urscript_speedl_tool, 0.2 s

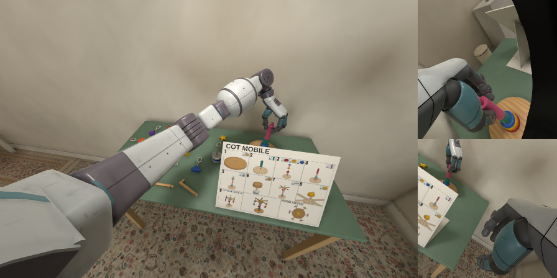R 590 283 120, 0 100 0, 13 0 99, 38, tips 21 29 153, 34 87 154, 9 87 154. L 331 458 596, 1 100 1, -79 0 61, 19, tips 23 -38 153, 34 -77 155, 9 -79 154. Base. Head 30 42. Camera 646, 0 67 74, 100 0 0

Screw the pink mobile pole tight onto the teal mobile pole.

speedl(in_tool([0.000, 0.000, 0.000, 0.00, 0.00, 0.00]), a=5) # right
rq_move(173) # right
set_thumb([0.000, 0.000, 0.000]) # right
set_index([0.000, 0.000, 0.000]) # right
set_middle([0.000, 0.000, 0.000]) # right
speedl(in_tool([-0.007, 0.005, -0.001, -0.01, -0.02, 1.12]), a=5) # left
rq_move(211) # left
set_thumb([0.002, 0.021, 0.003]) # left
set_index([0.002, -0.012, 0.003]) # left
set_middle([0.000, -0.010, 0.003]) # left
set_base([0.000, 0.000, 0.00])
set_head([0.00, 0.00])
